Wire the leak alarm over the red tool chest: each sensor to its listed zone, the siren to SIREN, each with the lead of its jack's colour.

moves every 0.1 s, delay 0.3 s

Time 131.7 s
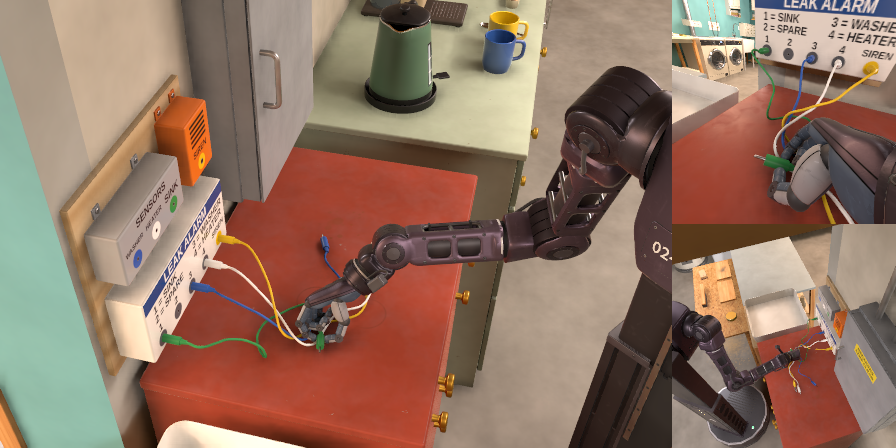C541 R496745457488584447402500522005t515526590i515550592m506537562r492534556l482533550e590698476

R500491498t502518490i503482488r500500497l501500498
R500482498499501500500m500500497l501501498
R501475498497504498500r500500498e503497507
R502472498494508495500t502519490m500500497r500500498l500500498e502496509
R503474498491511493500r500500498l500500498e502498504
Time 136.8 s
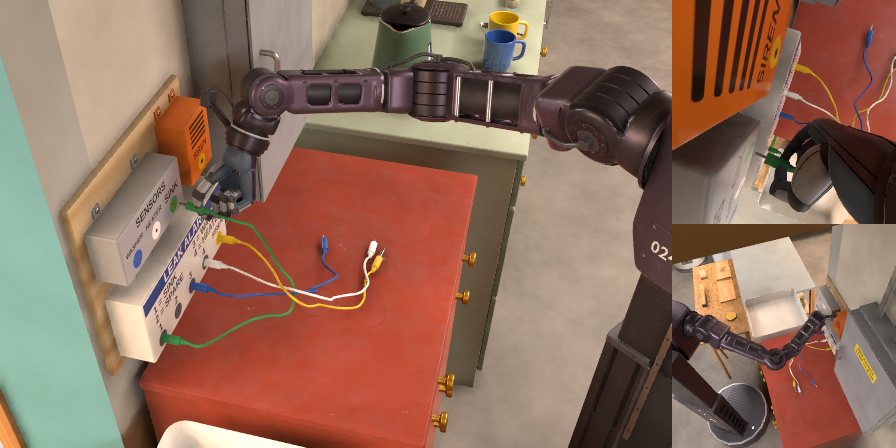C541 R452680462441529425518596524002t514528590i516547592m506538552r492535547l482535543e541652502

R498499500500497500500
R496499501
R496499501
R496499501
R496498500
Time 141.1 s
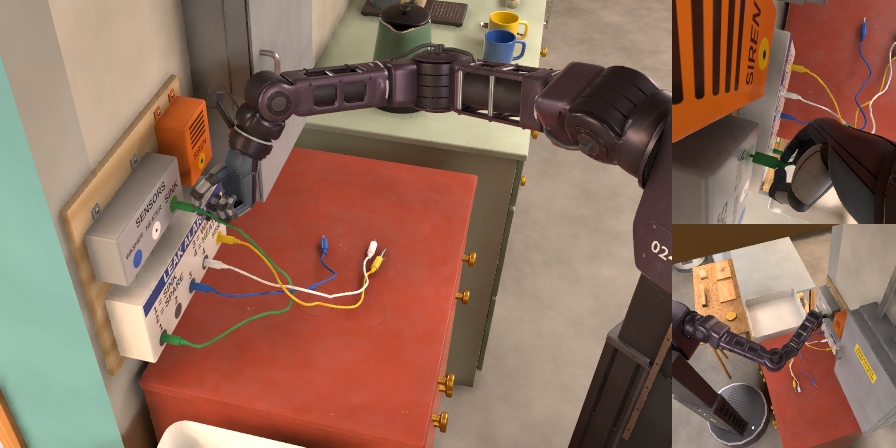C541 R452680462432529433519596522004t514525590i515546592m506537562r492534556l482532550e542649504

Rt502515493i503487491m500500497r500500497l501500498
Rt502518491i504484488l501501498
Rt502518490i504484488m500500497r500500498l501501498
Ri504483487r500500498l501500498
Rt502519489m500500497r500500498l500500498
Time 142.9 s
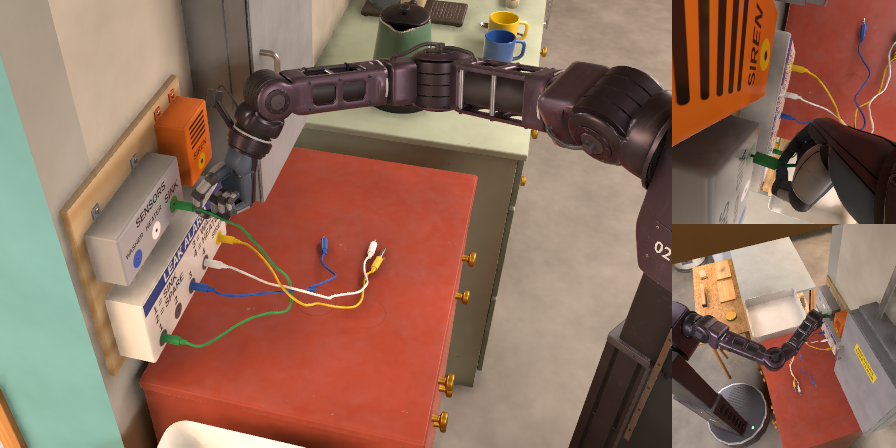C541 R452680462432529432520596522000t513529591i516544592m506538553r492534548l482534543e541648504

R484499502
R483499503
hold
hold
hold
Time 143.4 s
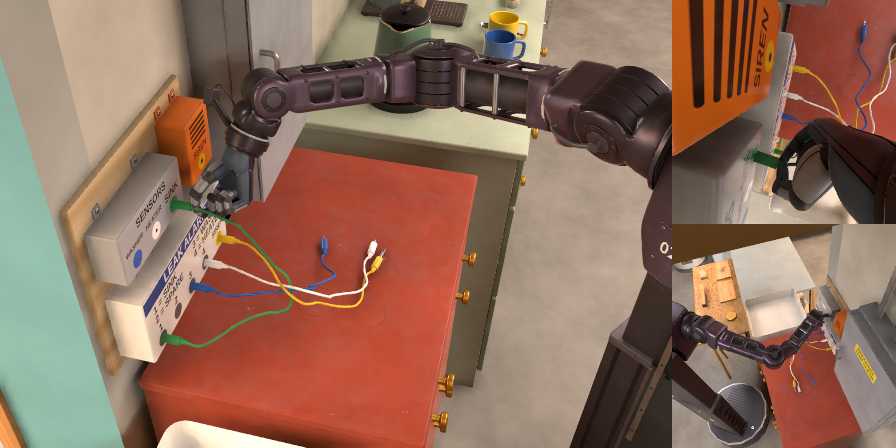C541 R450680463433530433520595522000t513531590i516545592m506538553r492534548l482534543e539647503

hold
R494499500t504514491i504482487m500500501r500501500
R502499501500500500500t503505497i502494494m500499504r500500502l500500502
R514496509t502493500i499509499m499499508r500499505l501499506
R527491516t501488501i498514499e526515514
R538478513t500487502i497516501m500500505l500500503e529507518
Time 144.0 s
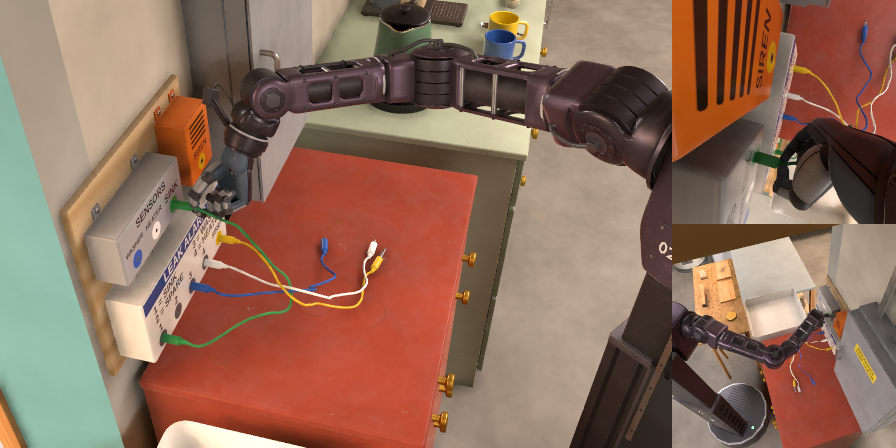C541 R450680463432530433520596522000t513531590i516545592m506538553r492535548l482534543e539647503

R540464503t500492500i499508500m500500503r500500502l500500501e524493518
R530453497t500498499l500500501e515481515
R518448494r500500502e504478509
R509454494e497484503
R506464495l500499501e496485502
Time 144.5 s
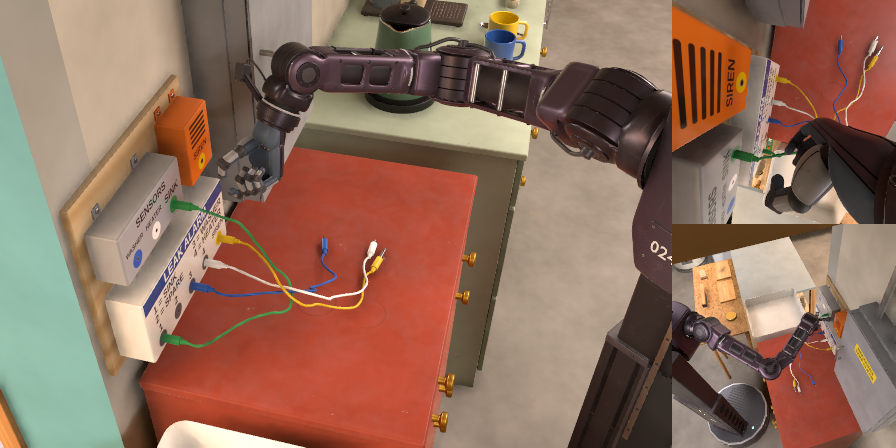C541 R464670468432530433520595522017t514519591i514560591m505537562r492534553l482534549e550650510

R504479497500500500500r500500501
hold
hold
hold
hold
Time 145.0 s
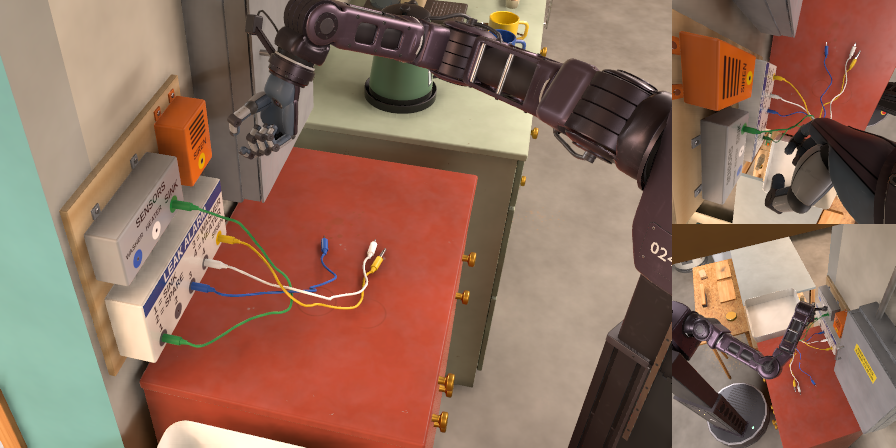C541 R468653467432530433521595522016t514519590i514560591m505537562r492534555l482533550e551642512

Rt500499501i499501502
Rt500495507i498506509
Rt500485513i498517513
Rt501475512i499523510
Rt500477506i501519504
Rt499485500i501511499
hold
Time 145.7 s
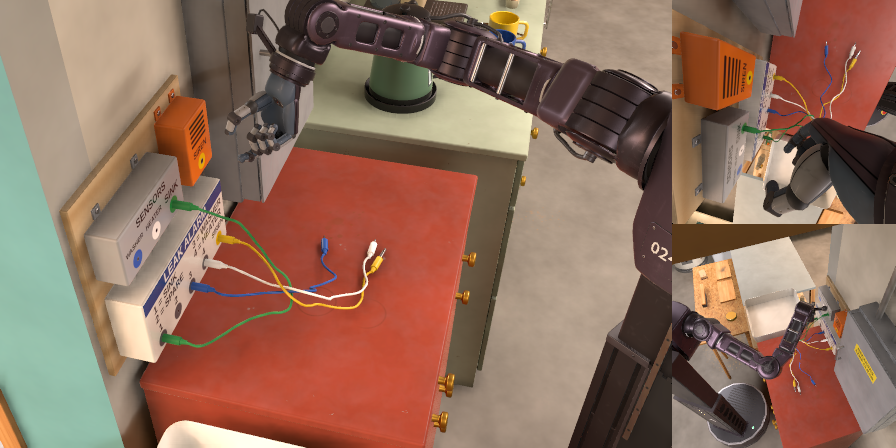C541 R468653467432530433520595522032t514510601i512573603m505537562r492534556l482532550e551642512

Rt499497499
hold
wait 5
R501501501502499501500
R501505506505498503500
R502511513509496506500
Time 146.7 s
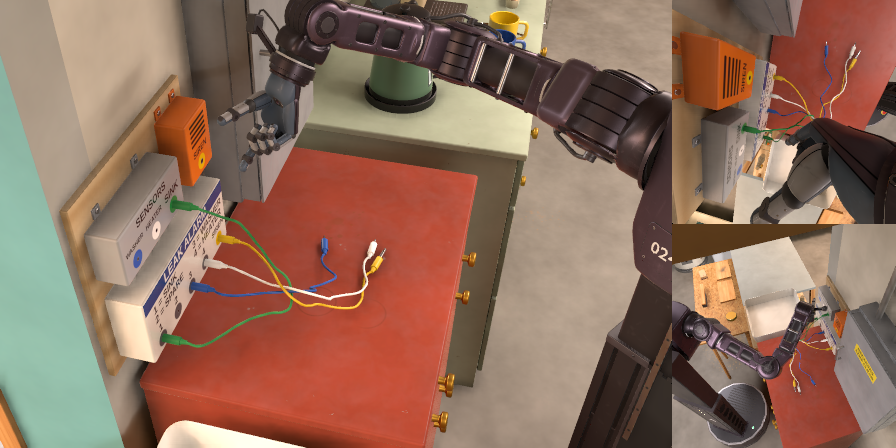C541 R468653467432530433520595522059t513489603i513585605m505537562r492534556l482532550e551642512

R503517520514494508500e513513503
R504522526519492509500e514517502
R506527530523490510500e518521502
R509533534528487510500e523524502
R513538536532484509500e525529499
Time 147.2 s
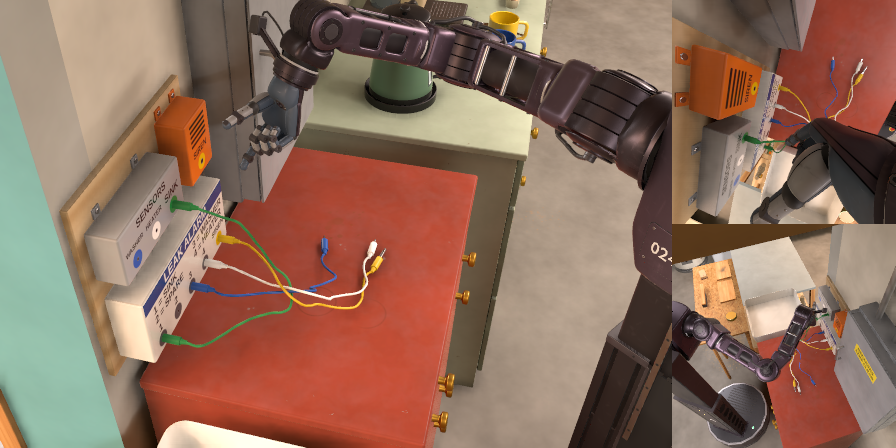C541 R468656470433532433514594531059t513489603i513585605m505537562r492534556l482532550e554645513

R518542537536482507500e527531497
R522545536539480504500e529533494
R526547533541479500500e530533491
R530548530543477496500e531535486
R534549526544476492500e532536482
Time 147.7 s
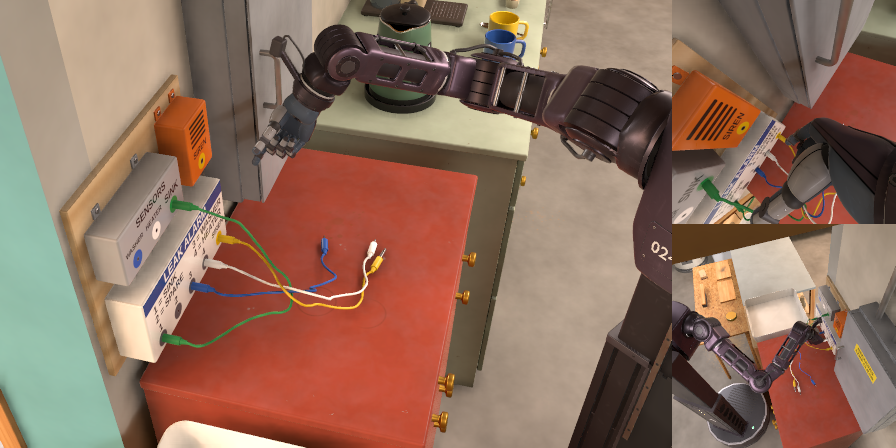C541 R474674490442555439486567573059t513489603i513586605m505537562r492534556l482532550e565657513

R537546521544475488500e532536478
R539543516543475484500e531535475
R540538511542476481500e529533471
R539533506540477479500e527530469
R538527501538478477500i500503499e526527467
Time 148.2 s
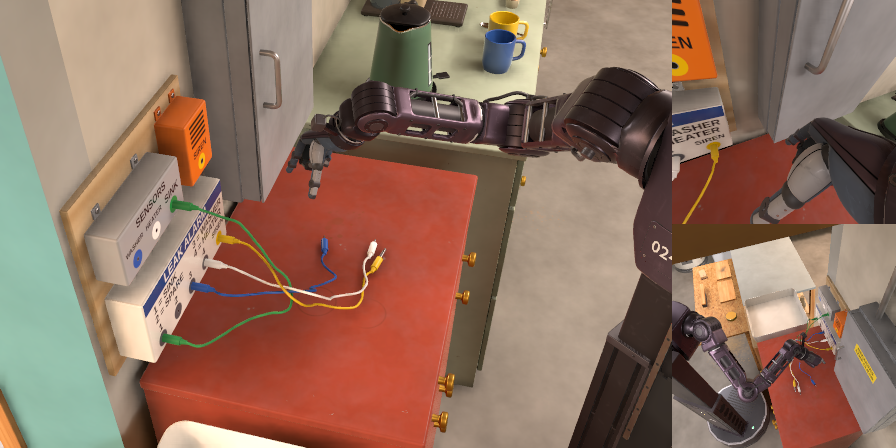C541 R490699506467591475453507588059t513489603i513586605m505537562r492534556l482532550e581675506

R535521497535480476500e523524466
R532515494532482476500e520521466
R529510492529485476500e518517468
R527506490525487478500e516514470
R522503490521489480500e513511474
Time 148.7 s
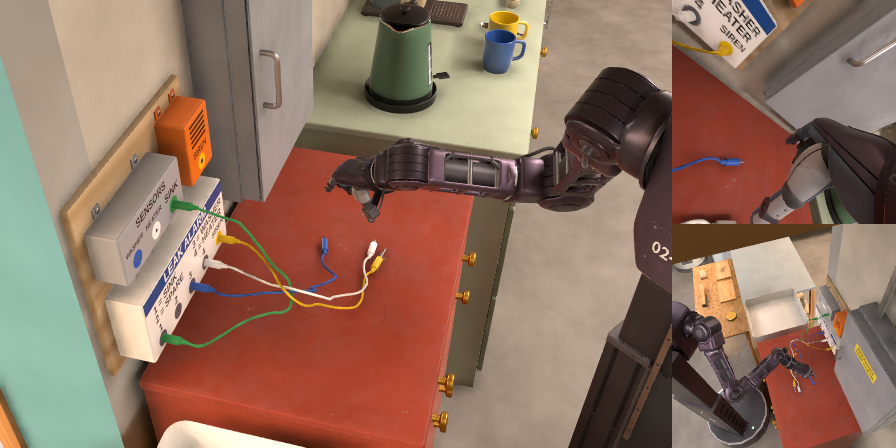C541 R510715511500594533420480557060t513489603i513587604m505537562r492534556l482532550e596689491

R518501490517491483500e511509477
R514499491514493486500e507507482
R510498493510496490500e505504487
R506499496506498494500e503502492
hold
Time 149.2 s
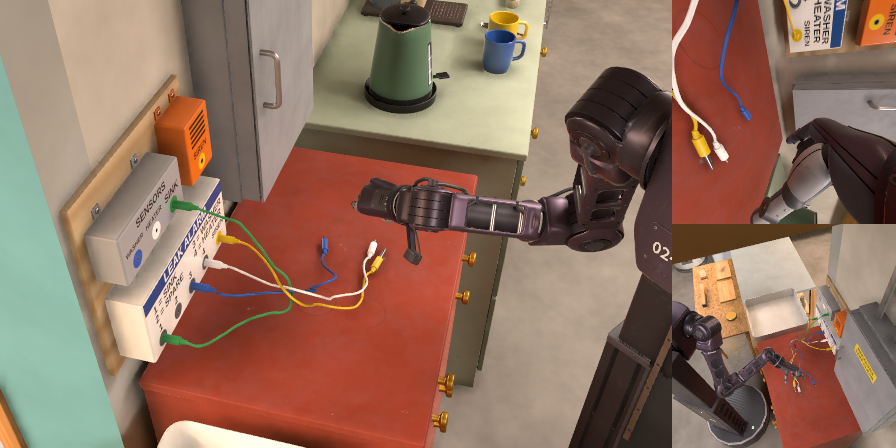C541 R523718508518569570405494531060t513489603i513588604m505537562r492534556l482532550e604696477

hold
R500499499500500500500
hold
hold
hold
hold
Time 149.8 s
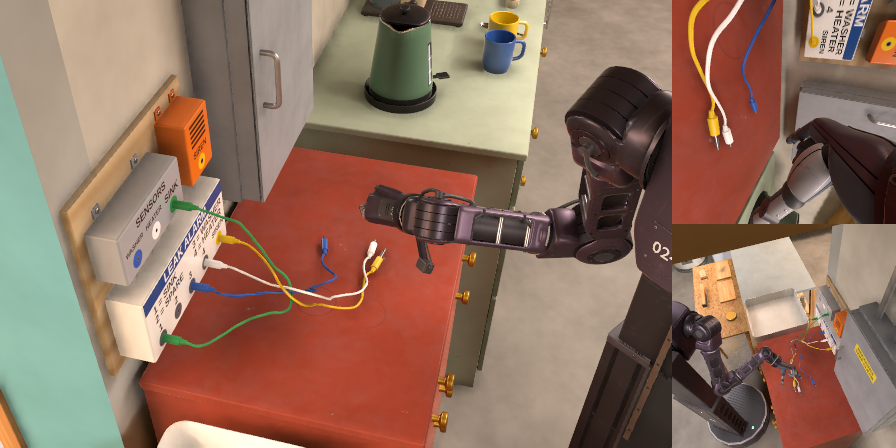C541 R526717507521560577404500526060t513489603i513588604m505537562r492534556l482532550e605697473

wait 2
R500500498
R499502498t500512501i500493501
R496511499t500517501i500488501
R492521501t500515501i500488501
R489529502t500513500i500493499
R488532501t500513500i500492499
R489530501t500512500i500490499
R490526500i500489500
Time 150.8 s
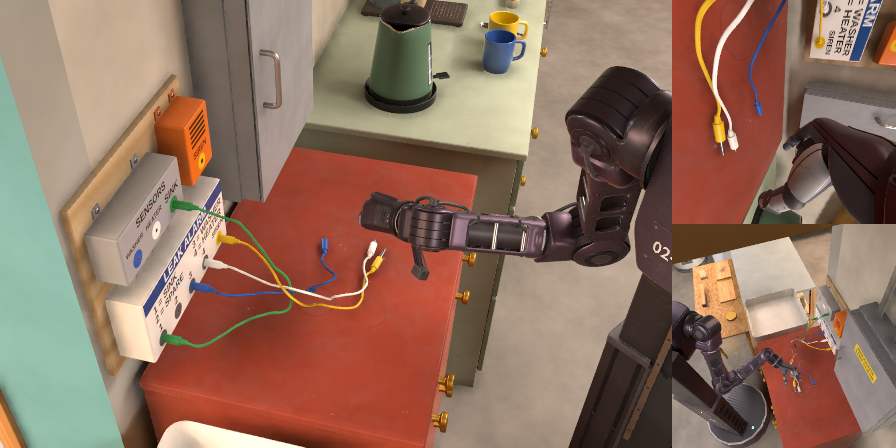C541 R524722507521560577404500527038t513505604i513575606m505537562r492534556l482532550e604698472

R493520500t500501500i500495500
R495514500t500502500i500496500
R497507500i500496500
R499502499t501513497i502486497m500500498r500500498l500501498
Rt500507499i500493499m500500499r500500499l500500499
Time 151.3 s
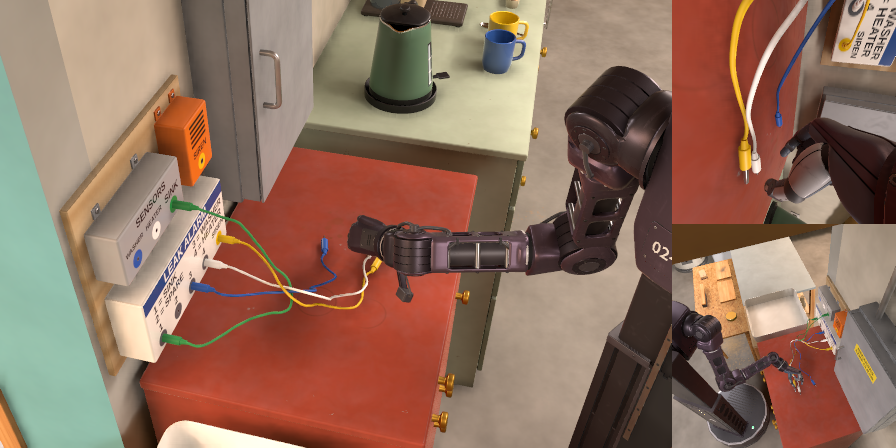C541 R519736508521560577404500527020t513517604i513563605m505537562r492534556l482532550e599700470

Rt501517495i502484495m500500498r500500498l500500498
Rt499495502i498505502m500500501r500500501l500500501
R501501504496500501500t499497501i499503501
R502502511490500503500t500505499i500495499m501500500r500501500l501500500
R503505514489500504500t500504499i500496499m500500501r499500500l501500500e505493519
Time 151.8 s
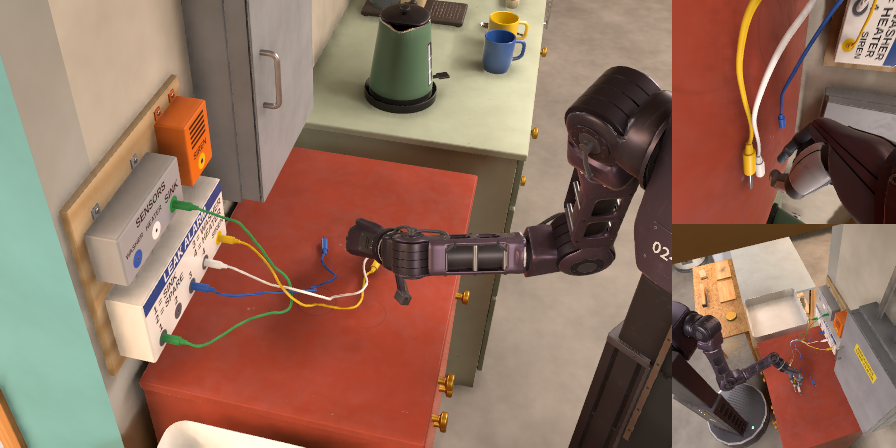C541 R518737508521560577404500526000t514531602i514548602m505537561r492534554l482533549e598700469

R504508512t501515495i502486495m500500498r500500498l500500499e504491522
R503511508t500493502i499506502m500500501r500500501l500500501e500492518
R501511504m500500501e498495512
R500510499e497497508
R500506496e497498506
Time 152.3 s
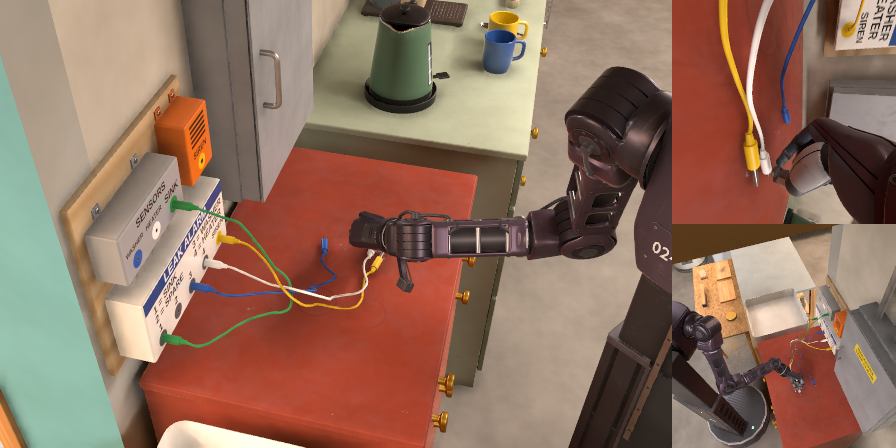C541 R520740513519569570404499526000t513535601i514545602m505537561r492534554l482533549e600697476

R499503495e497498506
R498501494e496498505
R498500492e496498505
R499500492e497498505
R499500494e498498504
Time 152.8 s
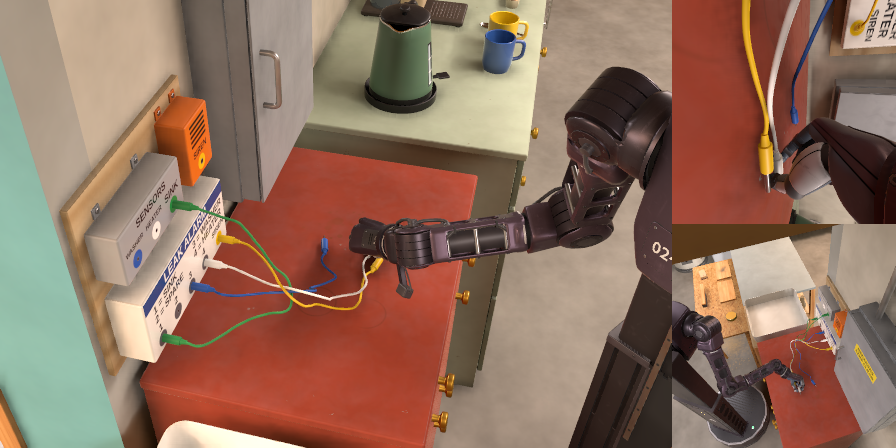C541 R519743513519569570404499527008t512524604i513553605m505537562r492534555l482533550e599696480

Re498499502
R500500498
Rt501501500
Ri500501501
Rt501505500i500496500
R500500498
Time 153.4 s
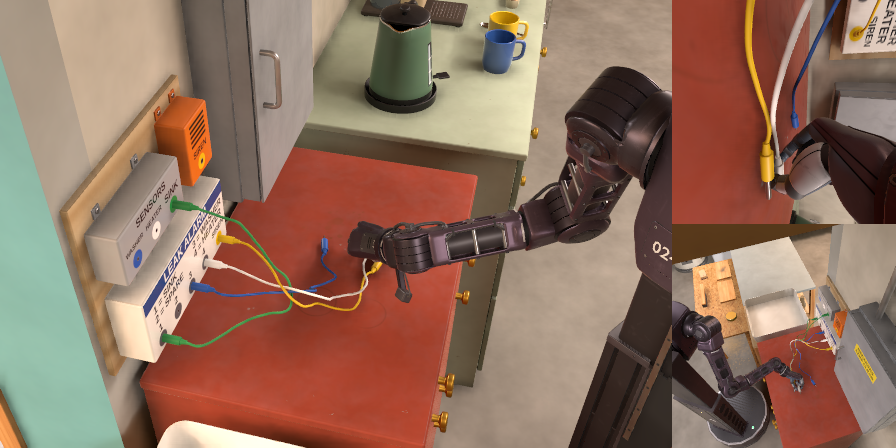C541 R519743511519569570404499527008t512524604i513554605m505537562r492534555l482533550e598695482

Ri501494500
Rt501504500i501494500
Rt500501500i500498500
Rt501508498i502491497m500500499r500500499l500500499
R500501499t502515494i503484493m500500497r500500497l500500498
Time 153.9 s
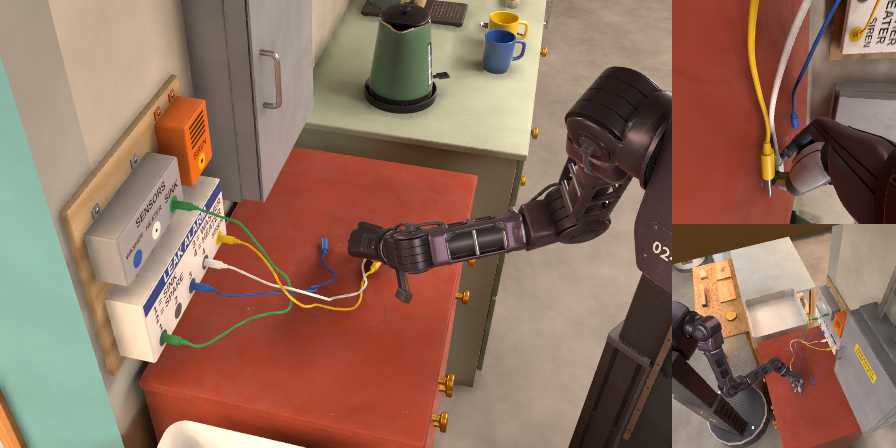C541 R519743511519569570404499526004t512528604i513552606m505537562r492534555l482533550e598695482

Rt502519492i504480491
Rm500500497l501500498
Rt502519493i504480492m500500497r500500498l501500498
Rt502518493r500500498
Rm500500497r500500498l500500498
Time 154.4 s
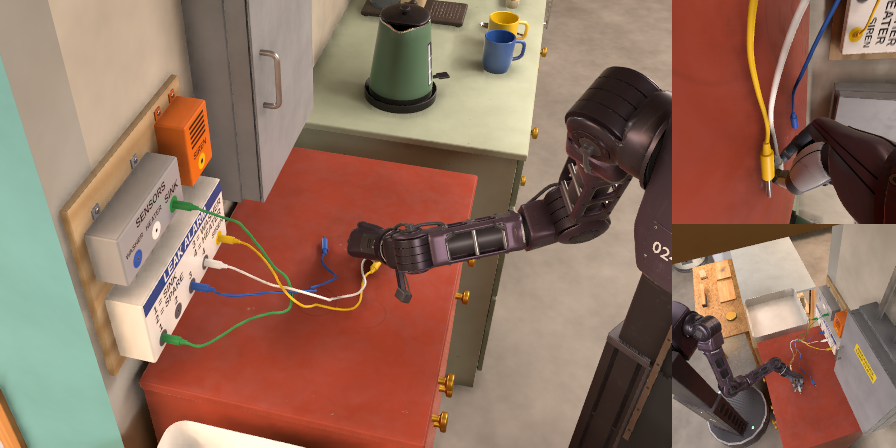C541 R519743511519569570404499526001t513530604i513550605m505537560r492534553l482533548e598695482

hold
Ri504480491m500500498r500500498l500500498
R501499499m500500498r500500498
R501490499
R500479498m500500498r500501498l500501499
R497465493499496500500t501513496i502486495m500501498
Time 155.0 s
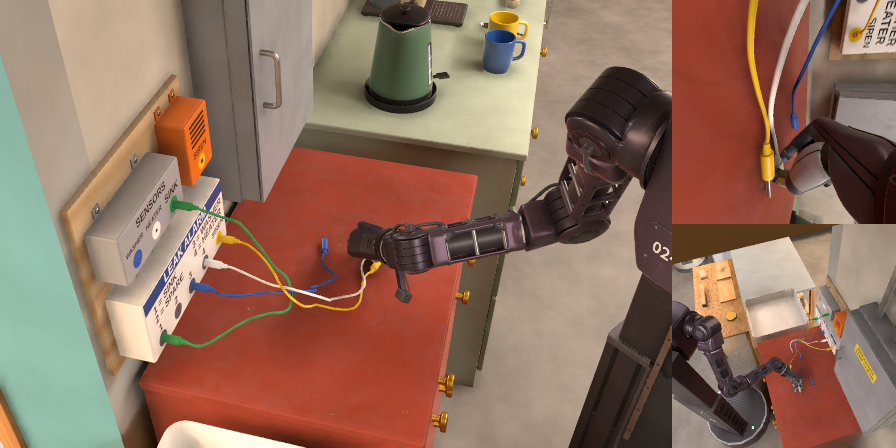C541 R519743511519569570404499526001t513530604i513550606m506537555r492534550l482533545e598695482

R494457486499492501500t501508498i502491497l500501499
R490451478499487501500r499501499l500501499e506496506
R488449472500483502500t501511496i502489496e503497504
R486449470500481502500t502514495i502487495e500499502
R485449469499480502500t502516494i502485494r500501500e495496508
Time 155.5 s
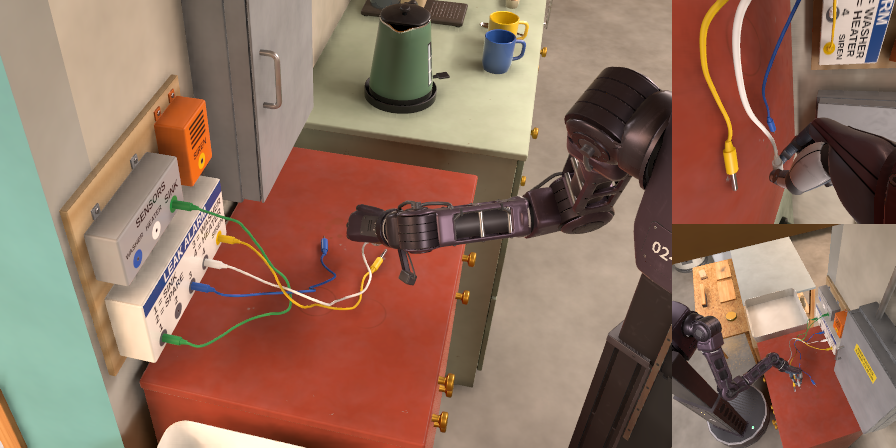C541 R517729507513570570402499519002t512529605i513549606m506538553r492535548l482534543e600693485

R485449469499480502500t502517494i502484493e488492516
R485450469499479502500t503519493i503482492
R484453470499479502500t503520492i504481492e477484527
R482455470499479503500e471474535
R480460469499480503500e466464540
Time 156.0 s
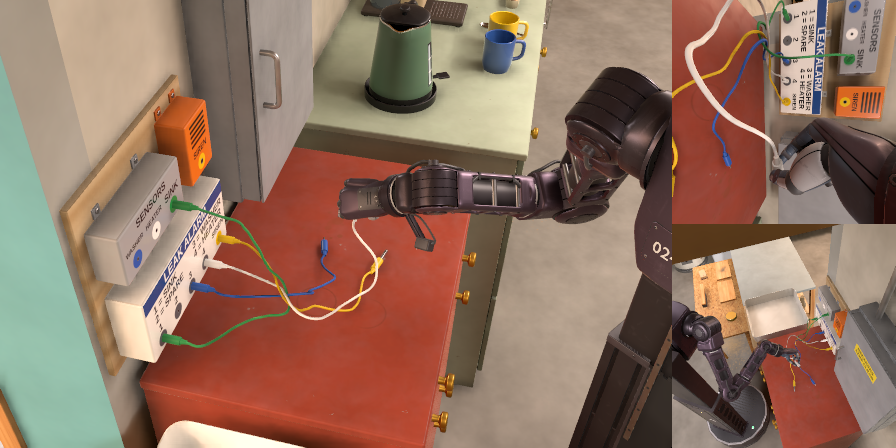C541 R509704493487571569401496486002t512529604i513549605m506538553r492536547l482535543e599691488

R478466469499480502500e465466533
R476473470499479502500
R474477471498479502500t502517494i503484494
R472482472498479502500t502515495i503486495
R469487472498479502500t502513496i502487495
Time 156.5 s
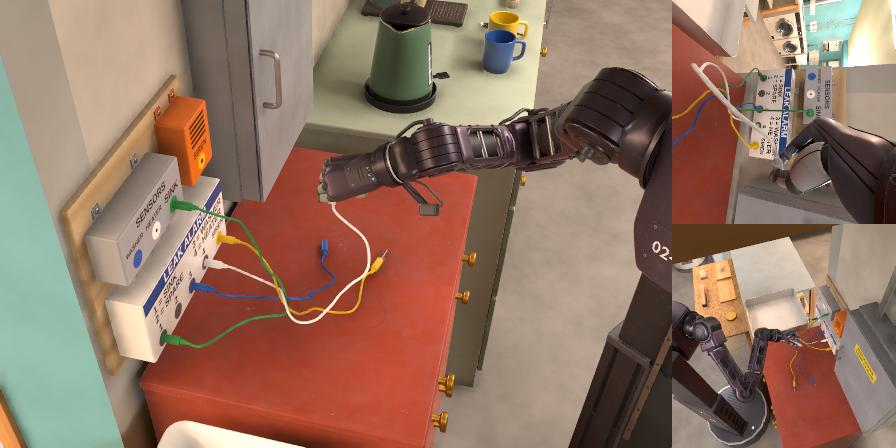C541 R499684478461571558412491453001t512529604i513549605m506538553r492536547l482535543e584678504

R467493473499479503500t502514495i502485494
R465497474499479503500t502516494i502483493
R465501475499479503500t503519492i504482492
R464502474498479502500t503520492i504481492
R466503475498480502500
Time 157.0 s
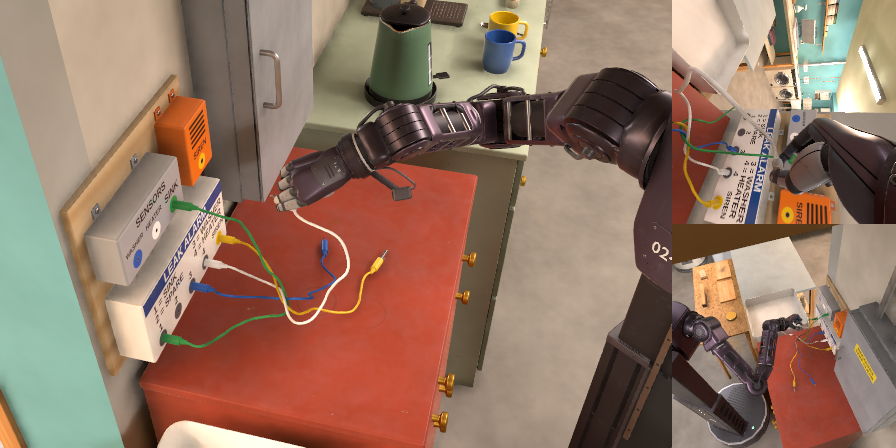C541 R483677464441571539435487425002t512529604i513549605m506538553r492536547l482535543e570669508

R467502477499481502500
R468502480499483502500
R469501485499486502500
R471501492499490502500
R474500498
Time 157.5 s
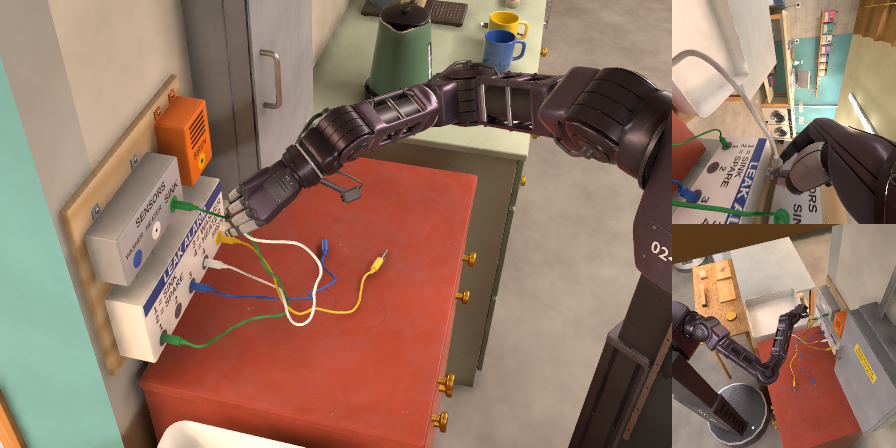C541 R466678451429569515465484408001t512530604i513549605m506538553r492536547l482535543e555658509

R480500502
R486500502t502514495i502486495e487481496
R493500501t502509497i502491497e493488498
hold
hold
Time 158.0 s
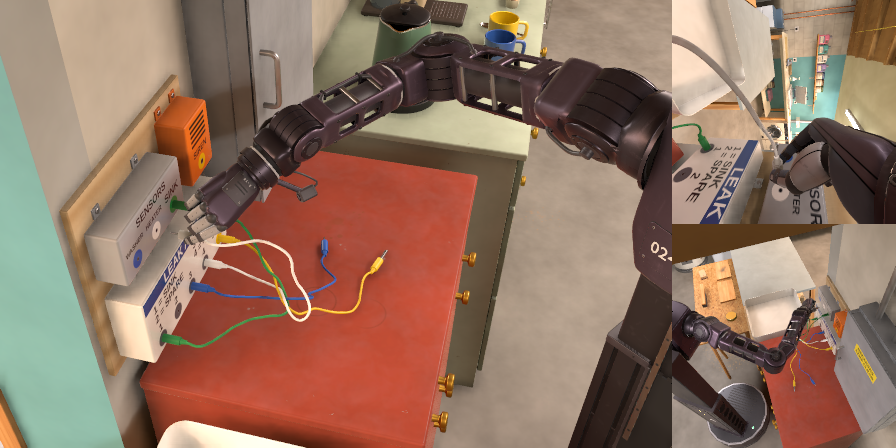C541 R452678449427568506476482405001t512530604i513549605m506538553r492536547l482535543e543645507

Ri501491497
hold
hold
hold
R502499499
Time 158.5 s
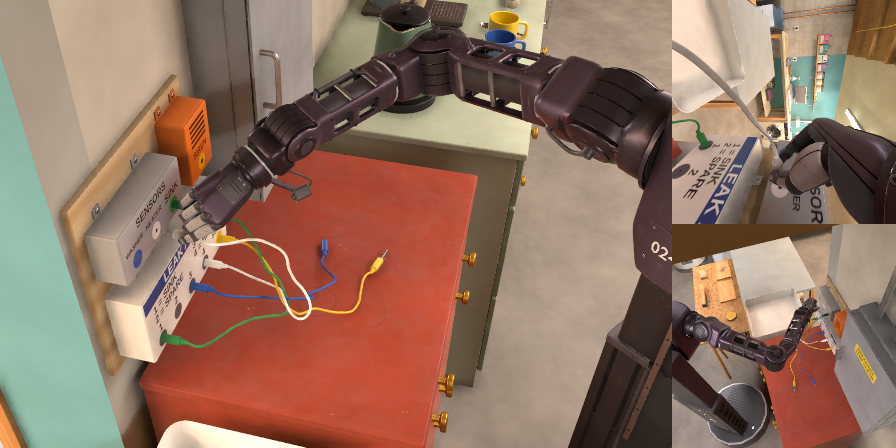C541 R451678449427568506476482405002t513529604i514550606m506538553r492536547l482535543e542642506

hold
R502499498500499500500
hold
hold
R501500499
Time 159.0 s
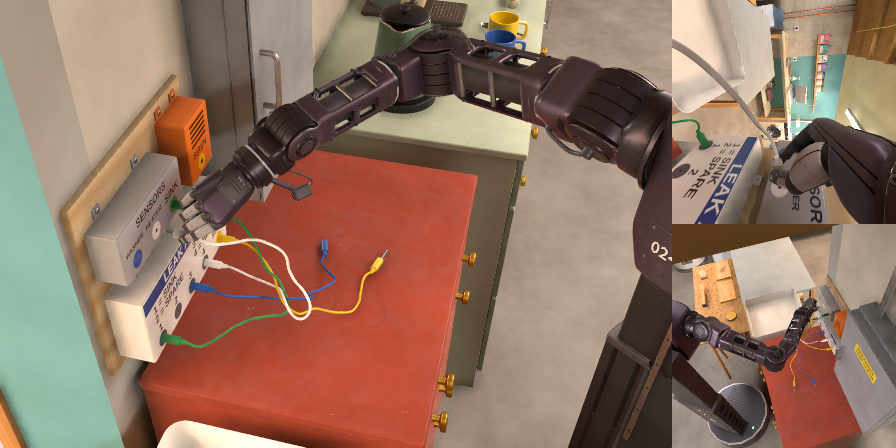C541 R451678449427568506476482405002t513529604i513550606m506538553r492536547l482535543e542642506

Re501507499
Re503516498
Re504523496
Re505529493
Re505533490
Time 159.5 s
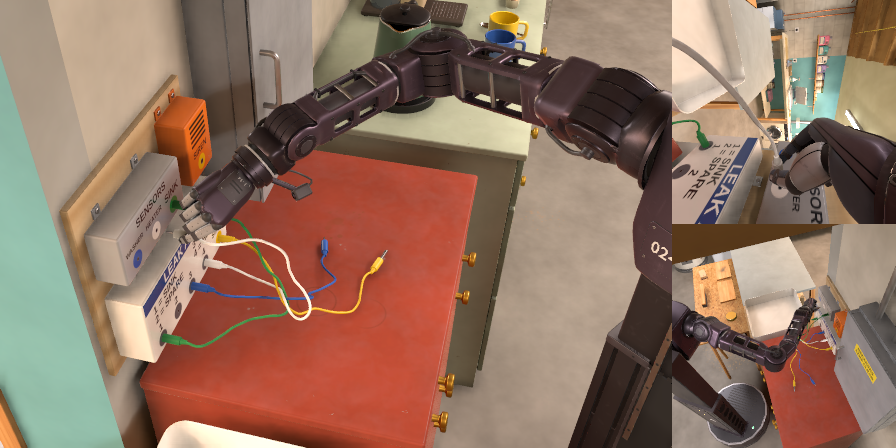C541 R451678449427568505477482404002t513529604i513550606m506538553r492536547l482535543e542643506

Re504535486
Re504536483
Re503532482
hold
hold
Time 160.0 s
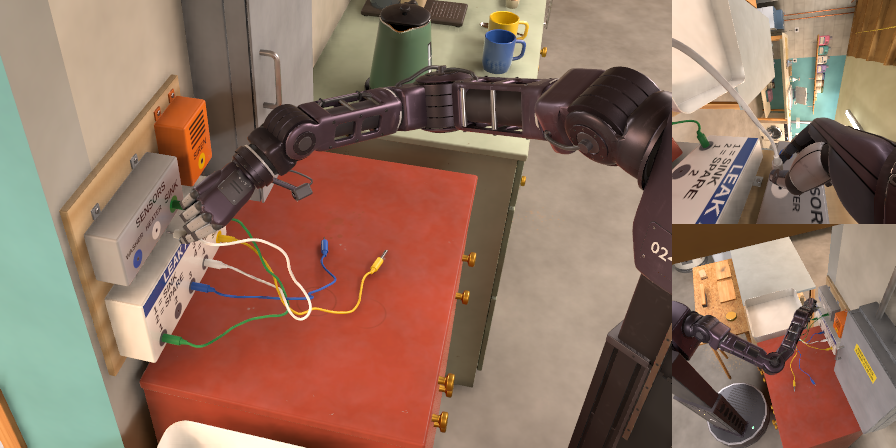C541 R452678449427568505477482404002t513529604i513550606m506538553r492536547l482535543e544657502

hold
R496500501
R491500503500499500500t502511497i502489496
R490499503i502488496
R492499502t502512496
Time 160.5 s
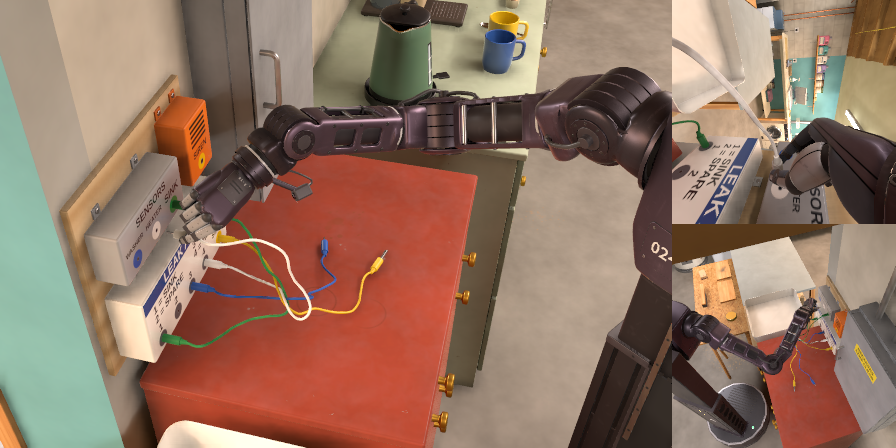C541 R451678449427568505477482404002t513529604i513550606m506538553r492536547l482535543e545665498

R495500501
R496499500
R497499500
R497500500t501513496i501487495
R496501501t501515495i502484494
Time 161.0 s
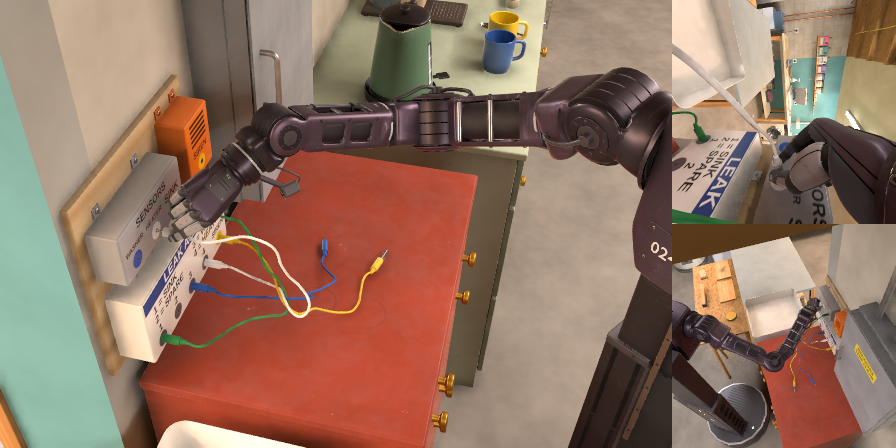C541 R447678450427568504478482404002t513529604i514550606m506538553r492536547l482535543e542663497

R495501501t502518493i503482492
Rt502520492i504480491
Rt502523490i504478489
Rt503525489i505476489
Rt502525489
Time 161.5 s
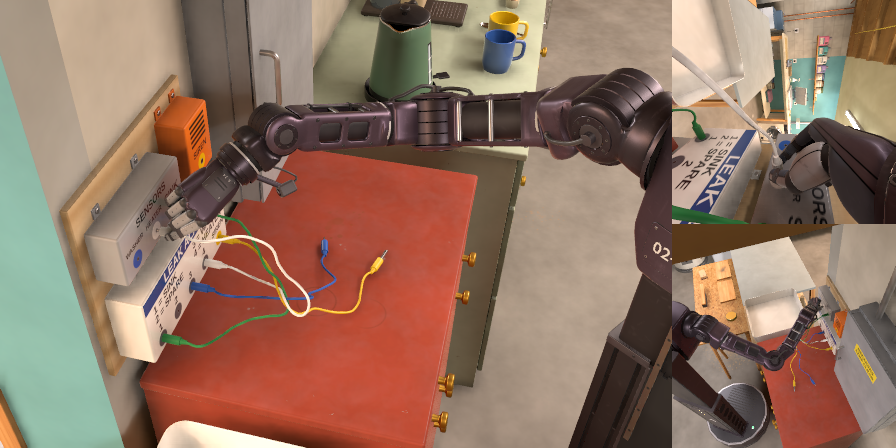C541 R446678451427568504478482404001t514529604i513549605m506538553r492536547l482535543e541663497

hold
Rt501513495i502487495
R501500500t500499500i501500500
Rt500498500i500502500
R501500499t500496500i500504500
R503500498500501501500t500495500i499505499m500500502r500500501l500500501
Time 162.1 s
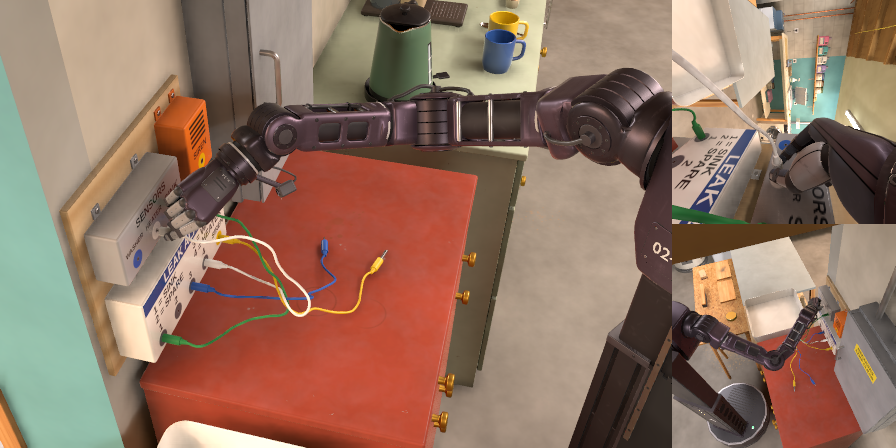C541 R446678451427568504478482404001t514530604i513549606m506538553r492536547l482535543e541663496

R506500497501502504500m500497504r500499504l501498502
R509500496502502506500m500499504r500499503l500498504
R511501495502502506500m500499506r500499505l500499503
R511500496502502506500t499499500r500500503l500500502
R509500497501502505500m500500504r500500503l500500501
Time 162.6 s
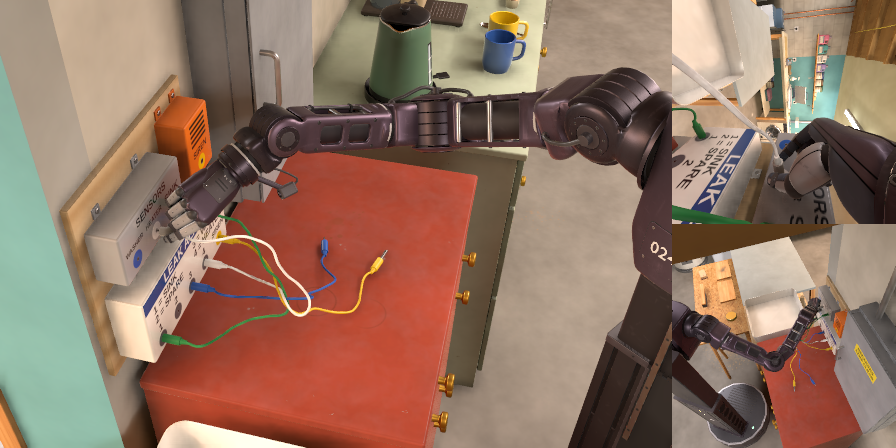C541 R446678451426567506477482404009t513524604i513555605m506537554r492536549l482534544e543664497

R506500497501501504500l500500501
Rm499500502l500500501
Rr500500501l501500501
Rl501500501
Rr500499501l500500501
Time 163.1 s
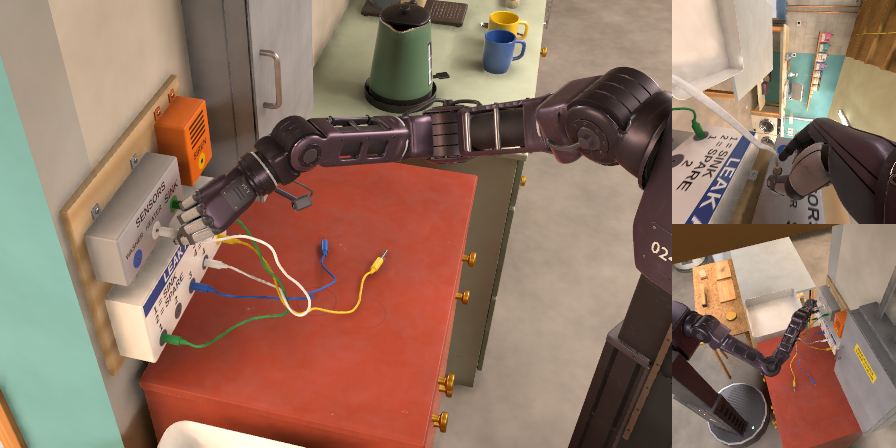C541 R451679449420559510475482405011t512523604i513556605m506536561r492535554l482533547e547669497

Rt500505500i500496500r500499501l500500502
R500499500
Rt500505500
R500500500t500505500i500496500
Rt500504500i500496500
Rt500504500i500496500
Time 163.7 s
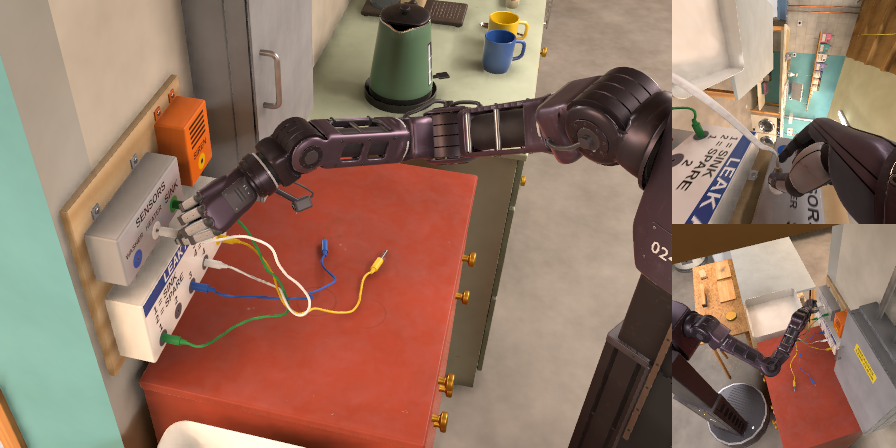C541 R450679449420559510476483405005t512527605i513553605m505536562r492534555l482533550e548669497

Rt500505500i500496500
Rt500505500i501496500
Rt500503499i500497499
R498499499t501508497i502492497m500500499r500500499l500500499
R496499499t502516494i503484494m501500497r500500497l501500498
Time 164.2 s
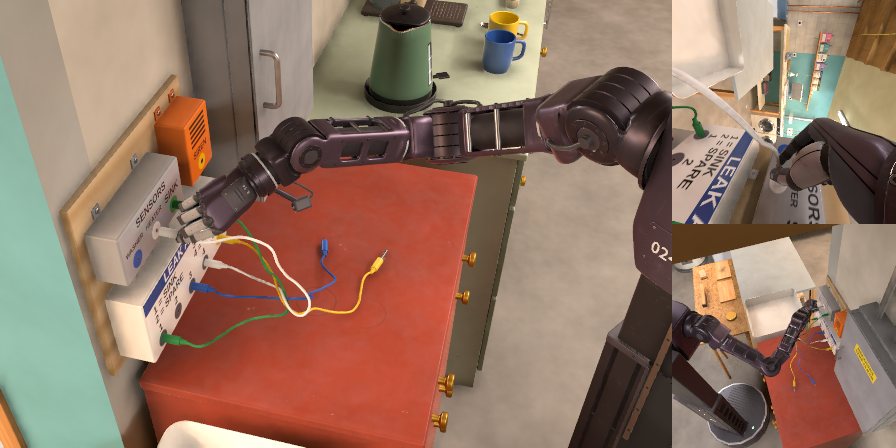C541 R450679450420559510476483405000t513532605i513549606m505536562r492534555l482533550e548669497

R495499499t502517494i503484494
R494500500i502484494m500500497l501500498
R492500501m500500497r500500498l500500498
R491501502r500500498l500500498
R489502502m500500497r500500498l500500498
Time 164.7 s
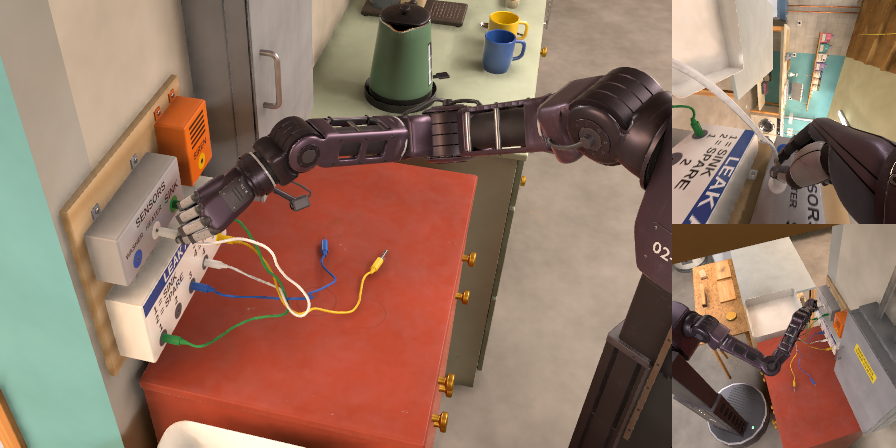C541 R450678449420559510476482405000t514533605i516548606m506536559r492534553l483533548e547669497

R488502502
R487502502m500500497r500500498l500501498
R485502503
hold
Rm500501499r500501498l500501499
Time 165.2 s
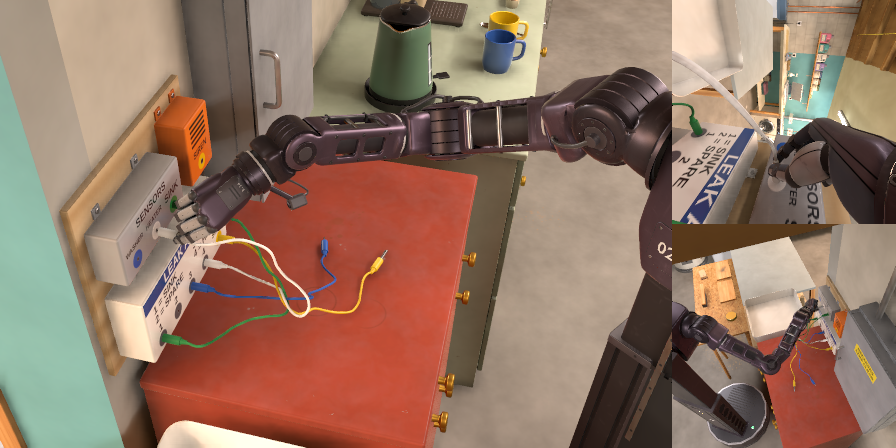C541 R449678450420559509476482405000t517534605i518548606m505536555r492533550l482533546e545667496

hold
hold
R487502504
Rr499501499l500500499
R486502505
R488503504
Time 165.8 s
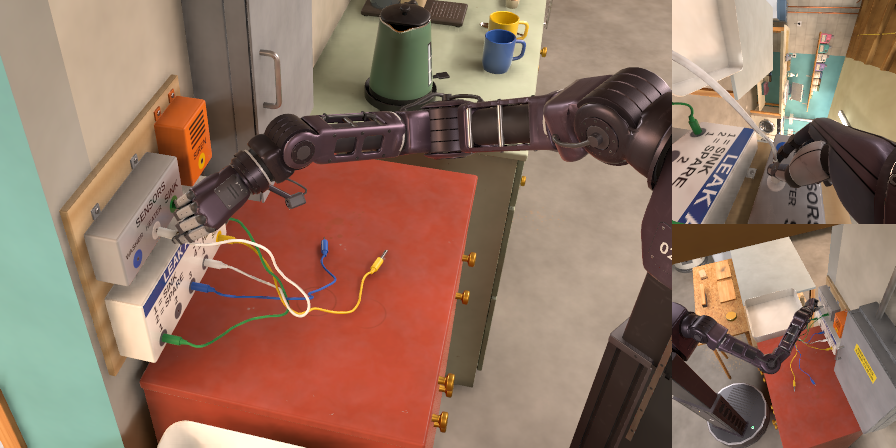C541 R448678450420560509476483404000t518533605i518548606m505537553r492534548l482535544e544666496

R487503504
R486503504
hold
hold
R492501502t497512496i498486495r500501500
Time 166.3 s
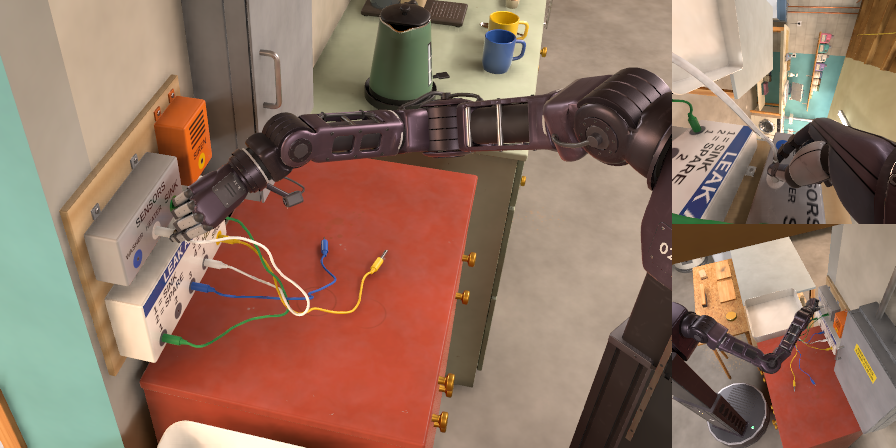C541 R447678450420560509476483404000t518533605i518548606m505537553r491535547l482535543e544666496

R500498500t499504499i499496499
R508488500500500500500t500499500i500501500r500499500
R519477500500501500500t501497500i501503500r500499500
R537479501498504499500t501495500i502505500
R550489504496509499500t498486500i499511500m500499504r500500503l500500502
R549501513493513498500t496488500i497509500m500499506r500499503l500499502
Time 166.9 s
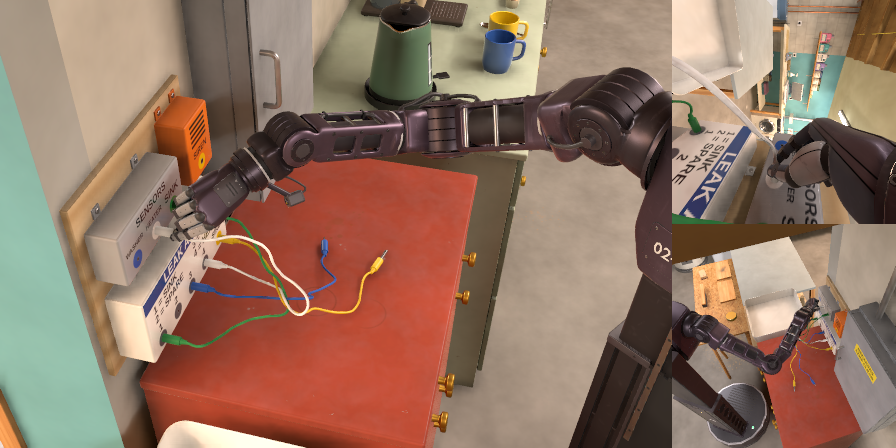C541 R448676451420560509476483404000t518533605i517549606m505537553r491536547l482535543e545666498

R541509521491516497500i496506499m500500507r500499506l501498505e543535491
R534514525491518497500t497497499i497502499m500500505l500499503
R533516525491518496500i498500499m500500503r500500502l500500502
R534515524491518496500i498500500m500500502r500500502l500500501
R535514523491518496500t499500500l501500501
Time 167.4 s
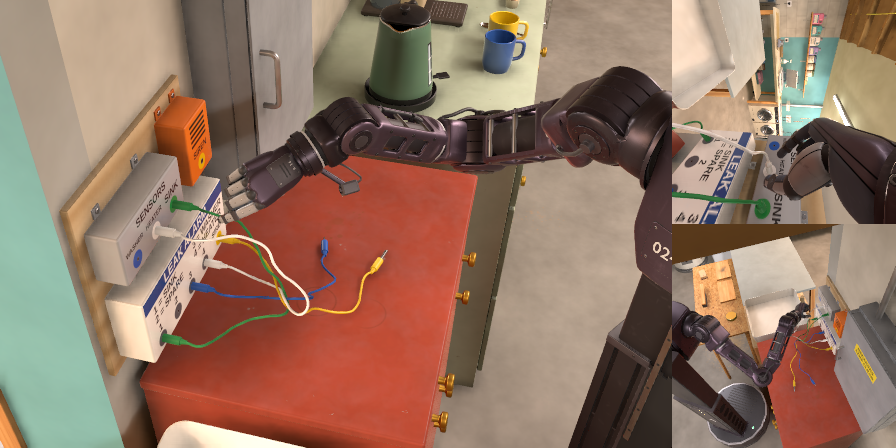C541 R468672456424563516461476411015t515520605i515559606m505536559r491534550l482534545e561677499

R533515523492519497500l501500501
R530517521494519496500r500500502l500500501
R528519520495519496500r500500501l500500501
R525520518496519495500l500500501
R523522516498520495500
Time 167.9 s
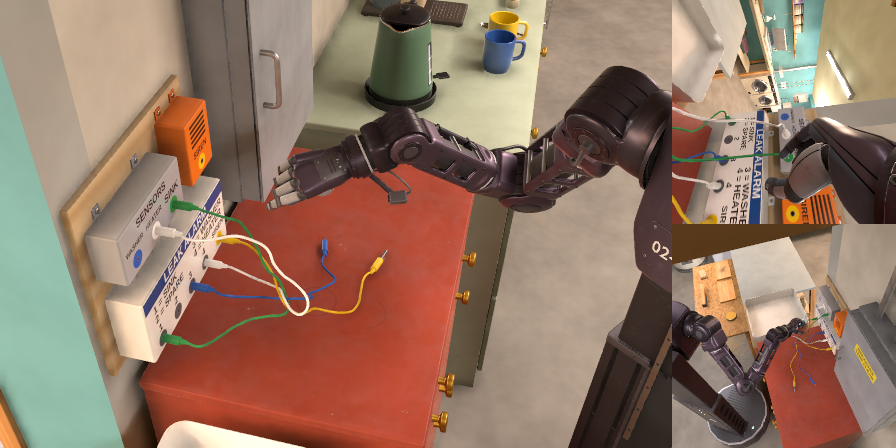C541 R485680469435570528435466432016t513519604i513560606m505536562r492534554l482533548e582689491

R521523514499520494500l500500501e519509482
R520524513500519494500e517502493
R518524512501519494500e514499499
R516525511502519494500e509500498
R514525510503519493500e505500497
